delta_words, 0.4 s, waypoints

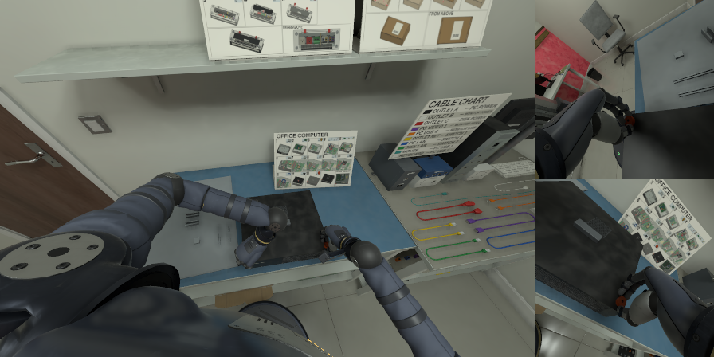R 224 679 252, 0 100 0, -14 0 99, 18, tips 11 30 124, 24 63 125, 6 63 125, -10 40 61, -21 39 56. L -72 680 207, 1 100 0, 83 0 55, 8, tips 15 -35 124, 24 -62 126, 6 -54 124, -10 -41 62, -21 -39 56. Base. Camera 788, 0 76 65, 100 0 0

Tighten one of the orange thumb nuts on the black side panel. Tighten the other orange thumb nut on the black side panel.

R down 1 away 1 ccw 48 open 8t504496501i500503501m500504501r500500503l500500502 L left 3 away 4 ccw 1 close 3t501498499i500503499m500497501r500499497l501499498 B500500500
